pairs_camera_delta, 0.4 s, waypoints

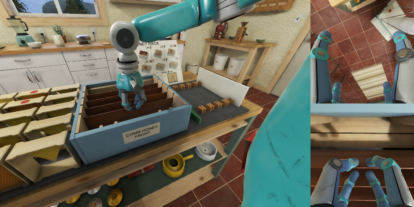R -79 5 419, 0 81 59, -93 -22 30, 22, tips 0 -18 123, 18 0 123, 0 18 123, -18 0 123. L -415 17 -184, 0 82 57, 70 -41 59, 126, tips 0 73 123, 73 0 123, 0 -73 123, -73 0 123. Base. Head -46 34. Camera 358, 0 -83 -56

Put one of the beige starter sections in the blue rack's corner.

R: position x=+14 y=-70 z=-44 rotation rx=-0.1 ry=+0.0 rz=-0.1 grip=-1 thumb thumb_x=+0 thumb_y=-1 thumb_z=+0 index index_x=+1 index_y=+0 index_z=+0 middle middle_x=+0 middle_y=+0 middle_z=+0 ring ring_x=+0 ring_y=+0 ring_z=+0 | L: position x=+0 y=+0 z=+0 | base forward=+0 left=+0 turn_left=+0.0
